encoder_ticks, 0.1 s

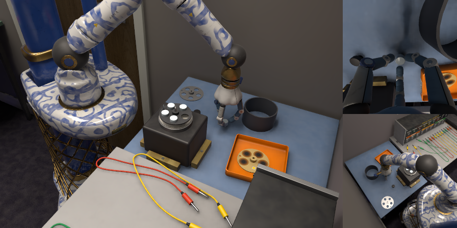R joints -57 45 -18 93 17 45 44, 425 352 793, 0 -1 -100, 98 -22 0, 27, tips 0 -22 146, 19 11 147, -19 11 146. Torso joints 474. Base. Camera 921 -311 1516, -58 49 -65, 65 76 -1
1403,2559,1845,3105,2244,2561,2548,27,0,-22,146,19,11,147,-19,11,146,474,0,0,2048

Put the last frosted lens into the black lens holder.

1404,2563,1847,3108,2246,2553,2547,27,0,-22,146,19,10,147,-19,11,146,474,0,0,2048
